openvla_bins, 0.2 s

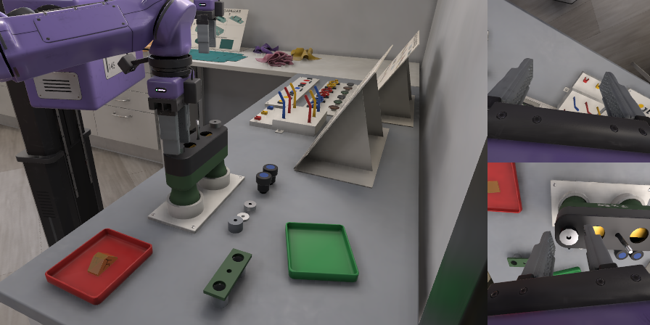R -121 -38 630, -2 89 45, 19 -44 88, 42. L -102 -330 980, -2 89 46, 10 -45 89, 94. Base. Camera 1269, 2 -89 -46

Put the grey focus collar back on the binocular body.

139 109 113 129 85 106 123 128 128 128 128 128 128 255 128 128 128
